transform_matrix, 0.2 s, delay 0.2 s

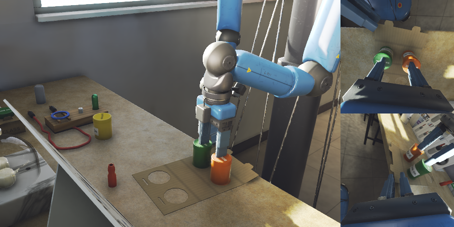R 354 76 23, 49 74 -46, 73 -7 68, 18. L 452 150 79, 0 0 -100, 9 100 0, 61. Base. Camera 961 672 499, -53 -74 -42, -82 58 2
right matrix: -0.472 0.734 0.488 0.354 0.665 -0.067 0.744 0.076 0.579 0.675 -0.457 0.023; gripper: 0.018
left matrix: -0.996 0.093 0.002 0.452 0.093 0.996 -0.001 0.150 -0.003 0.000 -1.000 0.079; gripper: 0.061
base: 0.000 0.000 0.000

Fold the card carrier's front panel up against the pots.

right matrix: -0.355 0.843 0.404 0.365 0.654 -0.084 0.751 0.075 0.668 0.531 -0.522 0.037
left matrix: -0.996 0.093 0.001 0.452 0.093 0.996 -0.008 0.150 -0.002 -0.007 -1.000 0.071
